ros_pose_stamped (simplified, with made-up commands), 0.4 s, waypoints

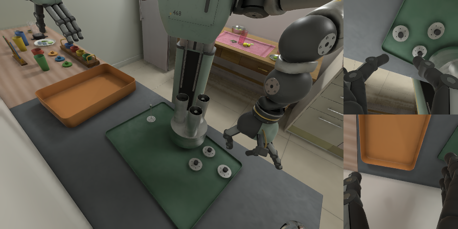R 436 -388 337, 0 0 -100, 0 100 0, 126, tips 0 -75 145, 23 74 147, 0 74 147, -23 74 147. L 520 311 164, -1 -1 -100, 0 -100 1, 38, tips 0 29 145, 23 -102 129, 0 -27 147, -23 -95 135. Base. Camera 852 188 560, -67 -21 -71, -36 93 7
right_pose: {position: {x: 0.4361, y: -0.3876, z: 0.3373}, orientation: {x: 0.000, y: -1.000, z: 0.000, w: 0.001}}
right_gripper: {position: 0.1261}
right_thumb: {thumb_x: 0.0000, thumb_y: -0.0753, thumb_z: 0.1451}
right_index: {index_x: 0.0230, index_y: 0.0736, index_z: 0.1467}
right_middle: {middle_x: 0.0000, middle_y: 0.0736, middle_z: 0.1467}
right_ring: {ring_x: -0.0230, ring_y: 0.0736, ring_z: 0.1467}
left_pose: {position: {x: 0.5197, y: 0.3113, z: 0.1635}, orientation: {x: 1.000, y: 0.000, z: -0.005, w: 0.005}}
left_gripper: {position: 0.0379}
left_thumb: {thumb_x: 0.0000, thumb_y: 0.0288, thumb_z: 0.1450}
left_index: {index_x: 0.0230, index_y: -0.1024, index_z: 0.1289}
left_middle: {middle_x: 0.0000, middle_y: -0.0267, middle_z: 0.1466}
left_ring: {ring_x: -0.0230, ring_y: -0.0954, ring_z: 0.1353}
base: {forward: 0.0000, left: 0.0000, turn_left: 0.000}

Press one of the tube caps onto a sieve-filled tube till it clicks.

right_pose: {position: {x: 0.4357, y: -0.3880, z: 0.3374}, orientation: {x: 0.000, y: -1.000, z: -0.001, w: 0.001}}
left_pose: {position: {x: 0.5212, y: 0.3119, z: 0.0806}, orientation: {x: 1.000, y: 0.000, z: -0.001, w: 0.005}}
left_gripper: {position: 0.0378}
left_thumb: {thumb_x: 0.0000, thumb_y: 0.0291, thumb_z: 0.1452}
left_index: {index_x: 0.0230, index_y: -0.1017, index_z: 0.1296}
left_middle: {middle_x: 0.0000, middle_y: -0.0266, middle_z: 0.1466}
left_ring: {ring_x: -0.0230, ring_y: -0.0994, ring_z: 0.1317}
base: {forward: 0.0000, left: 0.0001, turn_left: 0.000}
